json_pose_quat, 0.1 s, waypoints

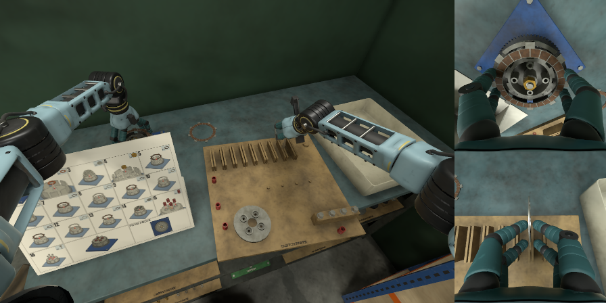R 702 -93 109, 55 20 -81, 34 -94 0, 6, tips 19 -11 131, 19 12 132, -19 13 132, -19 -11 131. L 592 432 92, 0 -1 -100, 95 -31 0, 101, tips 19 58 132, 19 -59 132, -19 -59 132, -19 59 132. Base. Head 10 50. Camera 131 15 645, 64 11 -76, 17 -98 0
{"right": {"position": [0.702, -0.093, 0.109], "rotation": [0.052, -0.937, -0.165, -0.304], "gripper": 0.006, "thumb": [0.019, -0.011, 0.131], "index": [0.019, 0.012, 0.132], "middle": [-0.019, 0.013, 0.132], "ring": [-0.019, -0.011, 0.131]}, "left": {"position": [0.592, 0.432, 0.092], "rotation": [0.004, 0.810, 0.587, -0.003], "gripper": 0.101, "thumb": [0.019, 0.058, 0.132], "index": [0.019, -0.059, 0.132], "middle": [-0.019, -0.059, 0.132], "ring": [-0.019, 0.059, 0.132]}, "base": [0.000, 0.000, 0.000], "head": [0.175, 0.866]}

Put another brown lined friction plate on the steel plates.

{"right": {"position": [0.702, -0.093, 0.110], "rotation": [0.055, -0.937, -0.162, -0.303], "gripper": 0.000, "thumb": [0.019, -0.005, 0.131], "index": [0.019, 0.006, 0.132], "middle": [-0.019, 0.007, 0.132], "ring": [-0.019, -0.005, 0.131]}, "left": {"position": [0.591, 0.432, 0.093], "rotation": [0.004, 0.806, 0.592, -0.003], "gripper": 0.106, "thumb": [0.019, 0.062, 0.132], "index": [0.019, -0.063, 0.132], "middle": [-0.019, -0.062, 0.132], "ring": [-0.019, 0.062, 0.132]}, "head": [0.178, 0.866]}
